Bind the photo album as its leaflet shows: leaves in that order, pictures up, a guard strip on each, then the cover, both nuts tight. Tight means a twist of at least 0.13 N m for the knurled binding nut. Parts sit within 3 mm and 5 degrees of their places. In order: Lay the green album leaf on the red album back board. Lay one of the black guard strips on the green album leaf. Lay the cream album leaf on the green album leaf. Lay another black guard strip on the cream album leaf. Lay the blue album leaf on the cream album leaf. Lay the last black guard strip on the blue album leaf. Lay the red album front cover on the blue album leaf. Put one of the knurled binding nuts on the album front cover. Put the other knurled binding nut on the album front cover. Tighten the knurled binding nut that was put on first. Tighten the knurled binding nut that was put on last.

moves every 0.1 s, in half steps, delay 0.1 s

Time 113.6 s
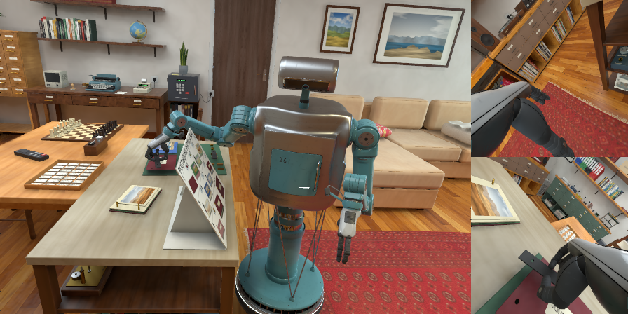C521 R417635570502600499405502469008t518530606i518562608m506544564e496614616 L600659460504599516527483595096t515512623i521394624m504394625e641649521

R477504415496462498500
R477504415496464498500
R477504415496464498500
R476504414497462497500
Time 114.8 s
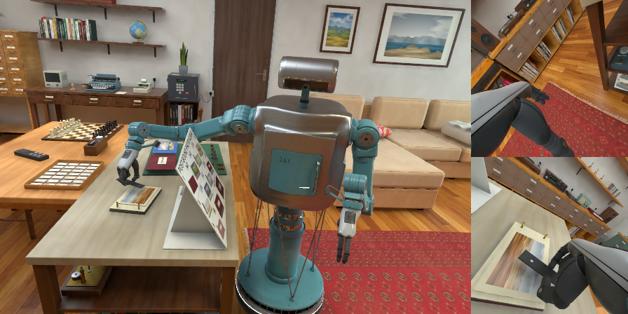C521 R403638516510599498459502409008t518530606i518562608m506544564e455605592 L600659460504599516527483595096t515512623i521394624m504394625e641649521

R478504417496464498500
R479504424496466498500e452442430
R484502441497474500500e464444443
R488500463497484500500e476456459
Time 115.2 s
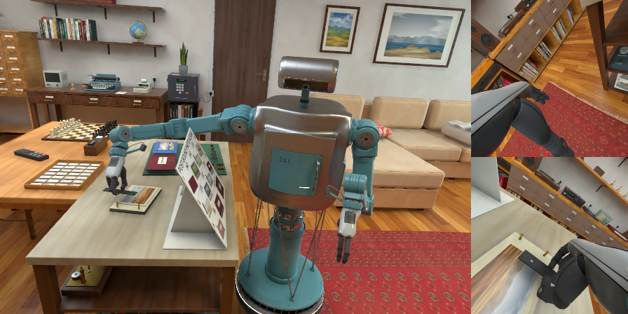C521 R399639499512599499484501401008t518530606i518562608m506544564e444595577 L600659460504599516527483595096t515512623i521394624m504394625e641649521

R494502481e490478480
R496502493499498501500e495492491
Re499498499
hold
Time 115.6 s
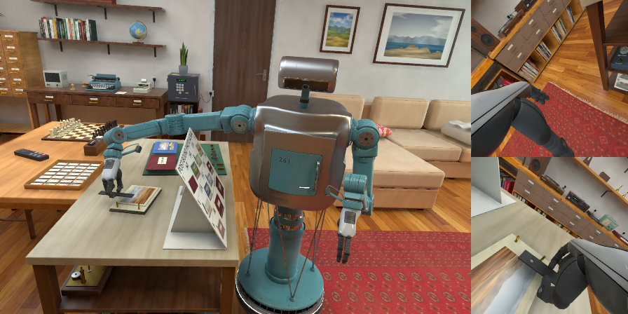C521 R397639495512599499489500401008t518530606i518562608m506544564e440588572 L600659460504599516527483595096t515512623i521394624m504394625e641649521

R501500499
hold
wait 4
R503500500
hold
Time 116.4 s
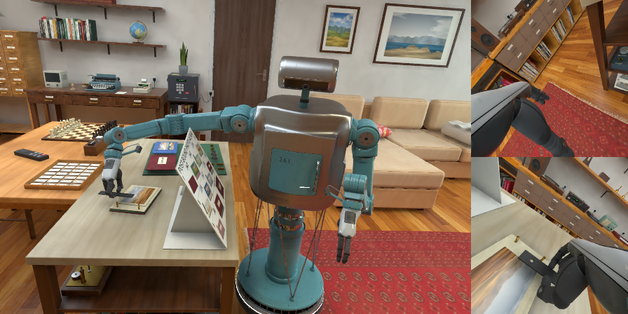C521 R398639495512599499489500401008t518530606i518562608m506544564e440588572 L600659460504599516527483595096t515512623i521394624m504394625e641649521

hold
hold
R515500492
R528502483500500497500
R539502475
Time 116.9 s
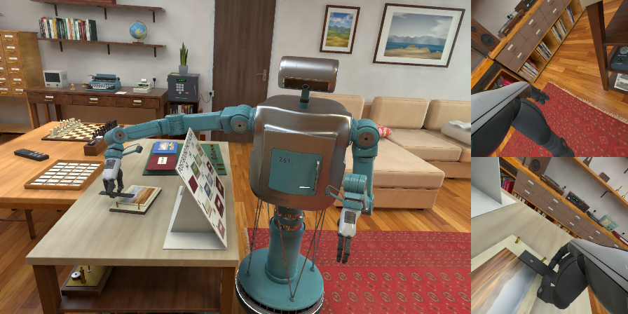C521 R400639494512599499489500401008t518530606i518562608m506544564e441589572 L600659460504599516527483595096t515512623i521394624m504394625e641649521

R545500470
R547502471500500497500
R542504475
R528506480499500499500
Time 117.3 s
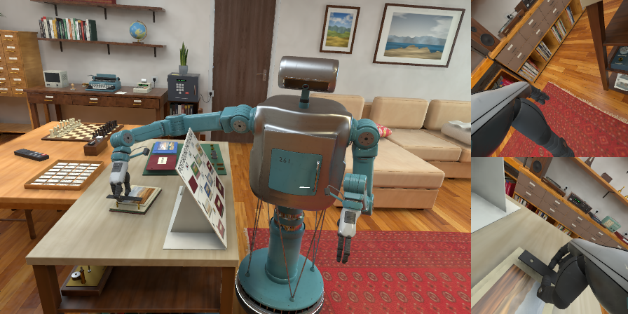C521 R408640489513599499489500401008t518530606i518562608m506544564e441590573 L600659460504599516527483595096t515512623i521394624m504394625e641649521

R513506485
R503504492
R500502497
hold
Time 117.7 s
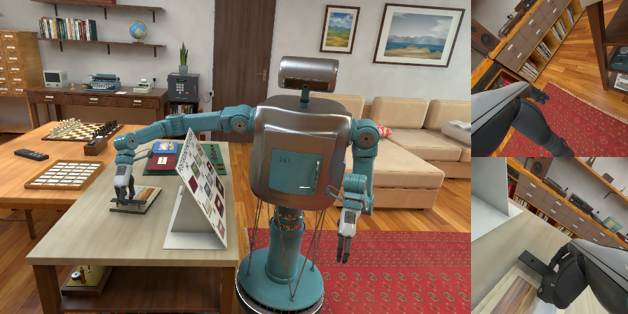C521 R412641486514599499489500401008t518530606i518562608m506544564e441589572 L600659460504599516527483595096t515512623i521394624m504394625e641649521

hold
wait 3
R499504496
R499506493
R499504493500498500500e493484490
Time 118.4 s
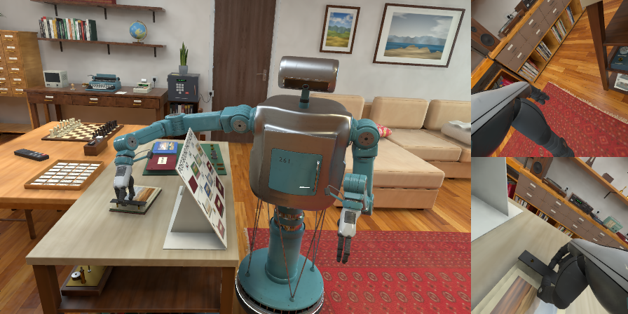C521 R412641485514599498489500401008t518530606i518562608m506544564e441589572 L600659460504599516527483595096t515512623i521394624m504394625e641649521

R499504496e496482496
R500506497e497490497
R500506497e497496494
R500504500
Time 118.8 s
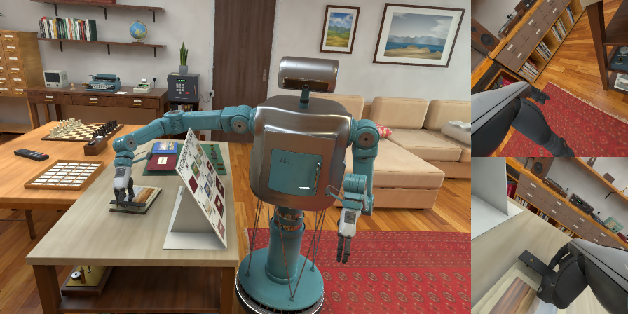C521 R412642484514599499490500401008t518530606i518562608m506544564e440586571 L600659460504599516527483595096t515512623i521394624m504394625e641649521

R500502503
R501504501t499502499i500495497
R501504499
R500502500
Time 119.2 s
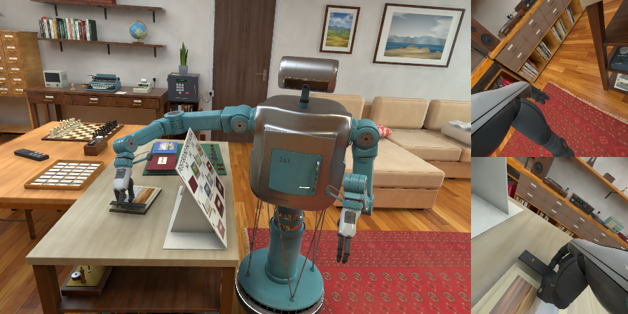C521 R412643484514599499490500401008t518530607i518562608m506544564e440587571 L600659460504599516527483595096t515512623i521394624m504394625e641649521

R500502503
hold
R500502503
hold
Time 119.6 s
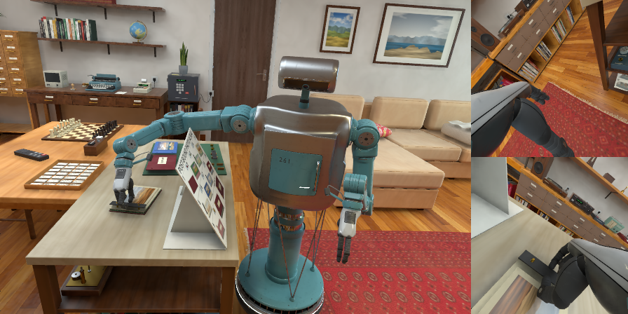C521 R412643485514599498490500401008t518530607i518562608m506544564e440587571 L600659460504599516527483595096t515512623i521394624m504394625e641649521

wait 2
R500502500
hold
R500504500
R500506500
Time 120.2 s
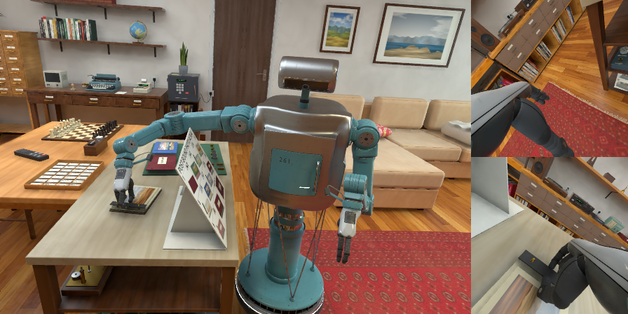C521 R412643485514599499490500401008t518530607i518562608m506544564e440587571 L600659460504599516527483595096t515512623i521394624m504394625e641649521

R500508500
R500508500
R500510500
R500510500
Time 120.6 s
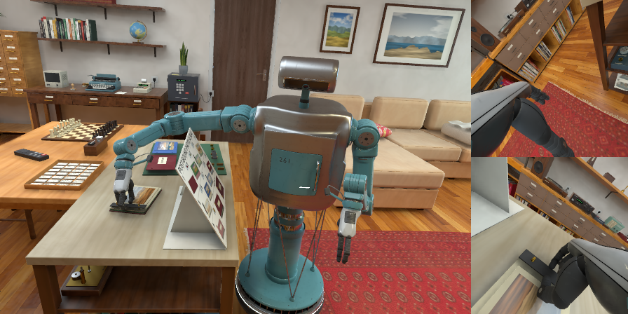C521 R412645485514599498490500401008t518530607i518562608m506544564e440587571 L600659460504599516527483595096t515512623i521394624m504394625e641649521

hold
hold
hold
R497502500
R497504500
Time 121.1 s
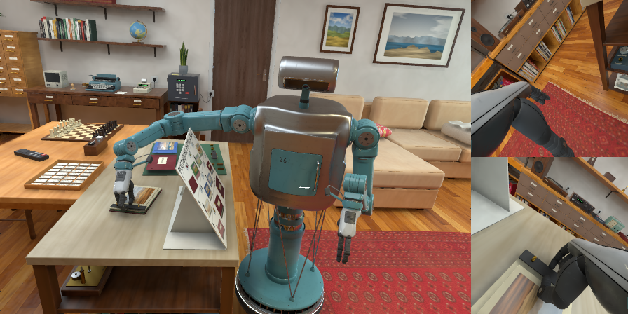C521 R412646485514599499490500401008t518530607i518562608m506544564e440587571 L600659460504599516527483595096t515512623i521394624m504394625e641649521

R499504499
R500504500
R501504501
hold
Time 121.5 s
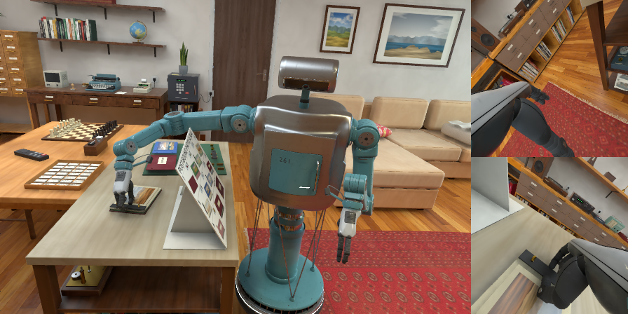C521 R412646485514599499490500401008t518530607i518562608m506544564e440587570 L600659460504599516527483595096t515512623i521394624m504394625e641649521

hold
hold
R500502500t500501499i501497499
R500496500t500500501i500499500
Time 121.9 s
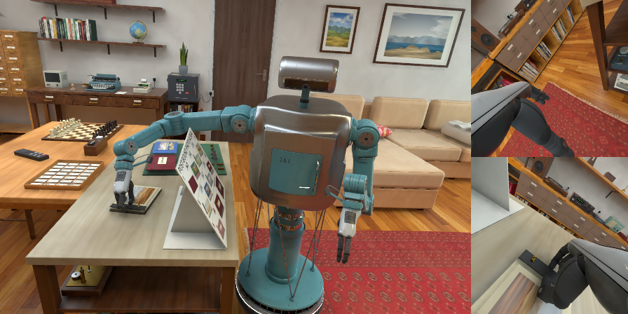C521 R412646485514599499490500401008t518530606i518563608m506544564e440587571 L600659460504599516527483595096t515512623i521394624m504394625e641649521

R500482500t500499500i500501500
R503466503t500498500i500502500
R503454521500506500500t500497500i500503500e512528525
R502452547500512500500t500497500i500503500e524554541
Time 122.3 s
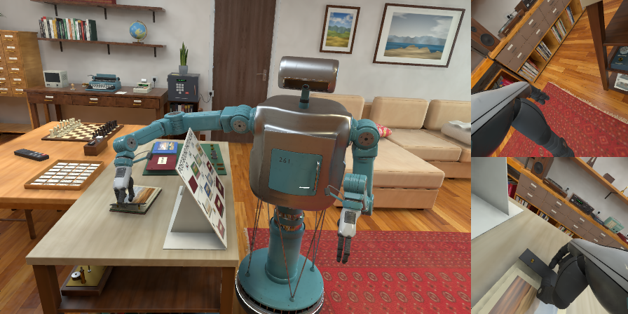C521 R412641485514599499490500401010t518529607i518564608m506544564e440587571 L600659460504599516527483595096t515512623i521394624m504394625e641649521

R499470579501518501500t499492500i499508500m500499504
R500488600503524503500t499492501i499509500m500500506
R501498610504526502500m500500506
R501500610504526502500t499498499m500500506
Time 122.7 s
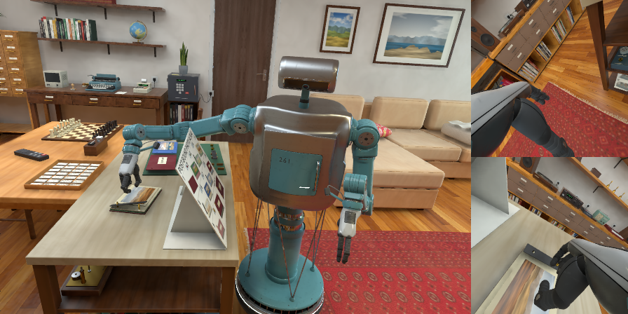C521 R412635505512599497473500404024t517520607i517574608m506544570e451604587 L600659460504599516527483595096t515512623i521394624m504394625e641649521

R501500610504526502500
R502500612504526502500
R503500611503526500500m500500501
R502500609501526501500e563514554
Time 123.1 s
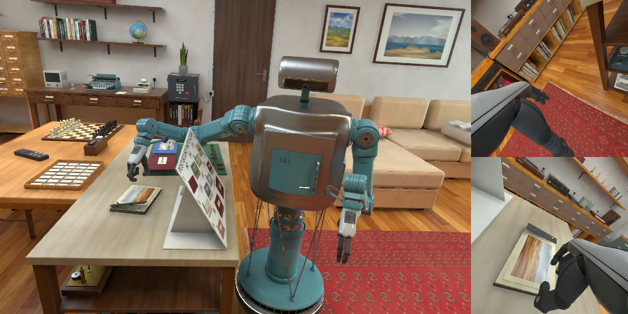C521 R412635526510599497457501410024t516520606i517575608m506543574e461610596 L600659460504599516527483595096t515512623i521394624m504394625e641649521

R502500609503526503500e561508550
R502500609504526502500
R502500609504526502500
R502502609504526502500
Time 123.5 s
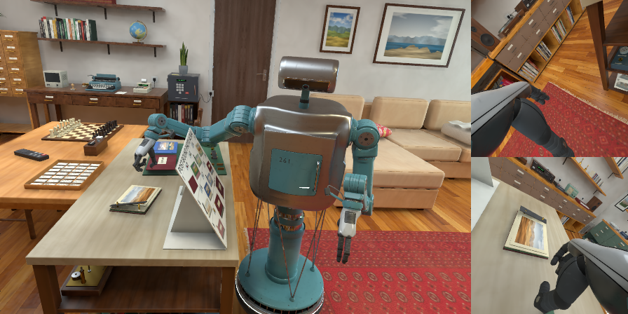C521 R412635549508600496440502420024t516520606i517575608m506543574e474613607 L600659460504599516527483595096t515512623i521394624m504394625e641649521

R502500609501526501500
R502500609501526501500
R502500609504526502500
R502500609504526502500
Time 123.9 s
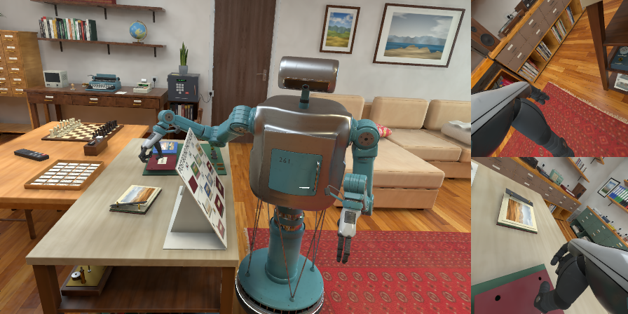C521 R412635573506600496426501433024t516520606i517575608m506543574e486614613 L600659460504599516527483595096t515512623i521394624m504394625e641649521

R501500608503526503500
R501500608503526503500
R501500610504526502500
R501500610503526503500
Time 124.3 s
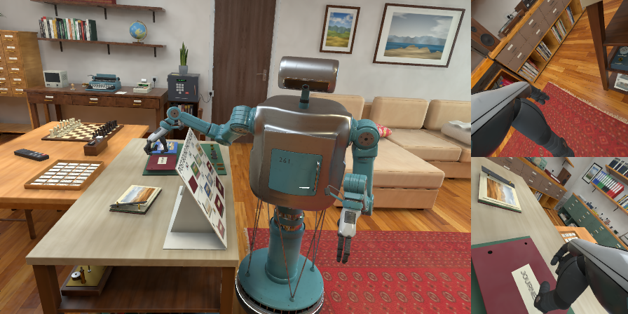C521 R412635599503600497413501450024t516520606i517575608m506543574e496612618 L600659460504599516527483595096t515512623i521394624m504394625e641649521

R502500609503526503500
R502500609503526503500
R501500608504526502500
R501500608504526502500
